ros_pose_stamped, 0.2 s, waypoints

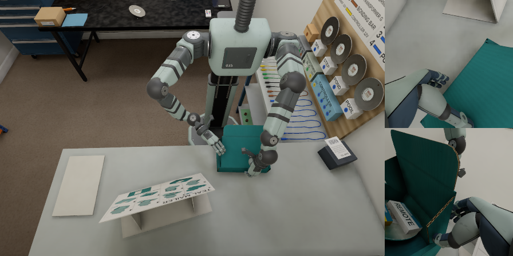R 483 -79 971, 43 53 -73, 70 32 64, 43, tips 13 11 104, 18 66 105, 4 67 105, -10 68 102. L 549 52 950, -65 -2 -76, -76 10 64, 81, tips 13 11 103, 18 -89 104, 3 -90 105, -11 -90 102. Base. Camera 886 -222 1874, -50 0 -86, 0 100 0
right_pose: {position: {x: 0.4829, y: -0.0789, z: 0.9706}, orientation: {x: 0.458, y: 0.810, z: 0.361, w: 0.062}}
right_gripper: {position: 0.0429}
right_thumb: {thumb_x: 0.0126, thumb_y: 0.0109, thumb_z: 0.1044}
right_index: {index_x: 0.0180, index_y: 0.0655, index_z: 0.1052}
right_middle: {middle_x: 0.0037, middle_y: 0.0673, middle_z: 0.1052}
right_ring: {ring_x: -0.0104, ring_y: 0.0677, ring_z: 0.1021}
left_pose: {position: {x: 0.5485, y: 0.0520, z: 0.9503}, orientation: {x: 0.633, y: -0.693, z: -0.225, w: 0.262}}
left_gripper: {position: 0.0806}
left_thumb: {thumb_x: 0.0130, thumb_y: 0.0110, thumb_z: 0.1030}
left_index: {index_x: 0.0177, index_y: -0.0888, index_z: 0.1041}
left_middle: {middle_x: 0.0033, middle_y: -0.0898, middle_z: 0.1054}
left_ring: {ring_x: -0.0108, ring_y: -0.0898, ring_z: 0.1023}
base: {forward: 0.0000, left: 0.0000, turn_left: 0.000}

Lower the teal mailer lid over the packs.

right_pose: {position: {x: 0.4830, y: -0.0790, z: 0.9709}, orientation: {x: 0.458, y: 0.810, z: 0.361, w: 0.062}}
right_gripper: {position: 0.0409}
right_thumb: {thumb_x: 0.0131, thumb_y: 0.0113, thumb_z: 0.1044}
right_index: {index_x: 0.0170, index_y: 0.0638, index_z: 0.1051}
right_middle: {middle_x: 0.0033, middle_y: 0.0673, middle_z: 0.1051}
right_ring: {ring_x: -0.0107, ring_y: 0.0674, ring_z: 0.1021}
left_pose: {position: {x: 0.5469, y: 0.0515, z: 0.9489}, orientation: {x: 0.633, y: -0.693, z: -0.225, w: 0.261}}
left_thumb: {thumb_x: 0.0125, thumb_y: 0.0095, thumb_z: 0.1036}
left_index: {index_x: 0.0176, index_y: -0.0885, index_z: 0.1041}
left_middle: {middle_x: 0.0033, middle_y: -0.0890, middle_z: 0.1051}
base: {forward: 0.0000, left: 0.0002, turn_left: 0.000}
